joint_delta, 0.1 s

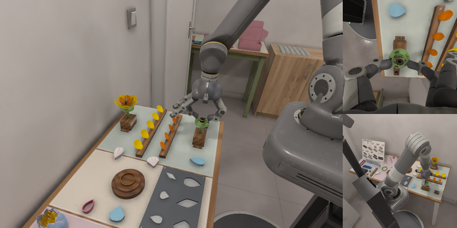R joints 48 29 47 136 -53 36 4, 424 -33 126, 0 0 -100, 93 37 0, 35, tips 0 -31 157, 30 120 162, 0 27 160, -30 124 157. Torso joints 836. Camera 138 591 602, 48 -67 -57, -80 -60 5

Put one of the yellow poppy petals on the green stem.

R531478535499534524459501t500501500i500504496m500500500r500500499
